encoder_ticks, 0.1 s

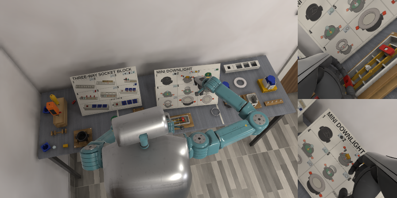R joints 80 80 -74 118 68 -58 33, 480 -349 232, 1 0 -100, 98 18 1, 24, tips 16 20 106, 16 74 108, 6 43 74. L joints 49 -14 -91 80 3 -97 95, 371 -145 26, 4 0 -100, -100 -8 -4, 15, tips 17 -26 106, 18 -67 108, 6 -45 63. Torso joints 319. Base. Camera -276 -27 1498, 50 -1 -87, -10 -99 -4
2958,2953,1207,3390,2823,1383,2423,24,16,20,106,16,74,108,6,43,74,2606,1894,1014,2963,2087,948,3129,15,17,-26,106,18,-67,108,6,-45,63,319,0,0,2048

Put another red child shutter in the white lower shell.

2958,2953,1207,3390,2823,1383,2423,24,17,20,106,16,73,108,6,43,74,2604,1893,1013,2959,2086,951,3130,0,17,-31,104,19,-60,106,6,-45,63,319,0,0,2048
